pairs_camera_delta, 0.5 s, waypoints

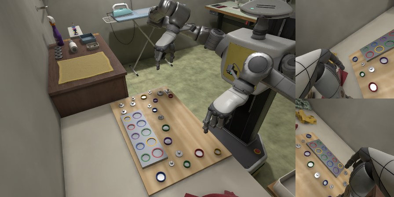R 86 -171 884, 7 78 63, -79 43 -44, 52, tips 11 4 134, 16 97 136, 7 47 80, -10 44 72. L 245 93 642, 7 78 63, 86 -36 35, 52, tips 11 -4 134, 17 -98 136, 7 -47 80, -11 -44 71. Base. Camera 713, -7 -78 -62

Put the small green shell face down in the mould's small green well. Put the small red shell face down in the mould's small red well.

R: position x=+17 y=+37 z=+64 rotation rx=-1.0 ry=-8.6 rz=-6.9 grip=-26 thumb thumb_x=+3 thumb_y=+18 thumb_z=+0 index index_x=+0 index_y=-19 index_z=-1 middle middle_x=+0 middle_y=+0 middle_z=+0 ring ring_x=+0 ring_y=+0 ring_z=+0 | L: position x=-27 y=+45 z=+25 rotation rx=+0.2 ry=+3.0 rz=+2.9 grip=-21 thumb thumb_x=+2 thumb_y=-11 thumb_z=+0 index index_x=+0 index_y=+12 index_z=+0 middle middle_x=+0 middle_y=+0 middle_z=+0 ring ring_x=+0 ring_y=+0 ring_z=+0 | base forward=+0 left=+0 turn_left=+0.0
